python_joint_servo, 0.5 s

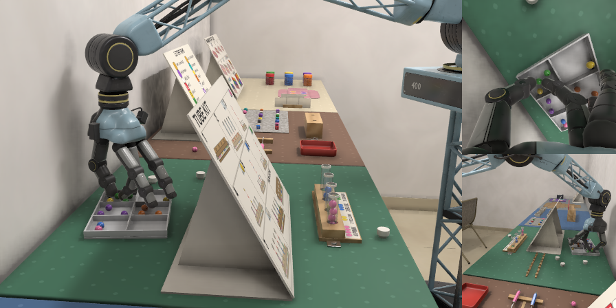R joints 15 69 33 59 -36 61 -113, 936 -11 30, 0 -1 -100, -64 76 -1, 8, tips 0 -17 176, 30 116 164, 0 15 178, -30 116 164. Torso joints 500. Base. Camera 1054 1055 402, -31 -91 -27, -95 32 1
arm.servo_j([0.267, 1.208, 0.568, 1.030, -0.629, 1.060, -1.973])
arm.gripper.move(0.008)
arm.move_thumb(0.000, -0.017, 0.176)
arm.move_index(0.030, 0.116, 0.164)
arm.move_middle(0.000, 0.015, 0.178)
arm.move_ring(-0.030, 0.116, 0.164)
torso.move(0.500)
base.move(0.000, 0.000, 0.000)

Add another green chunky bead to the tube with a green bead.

arm.servo_j([0.312, 1.149, 0.592, 1.104, -0.636, 1.061, -1.968])
arm.gripper.move(0.000)
arm.move_thumb(0.000, -0.015, 0.175)
arm.move_middle(0.000, 0.012, 0.177)
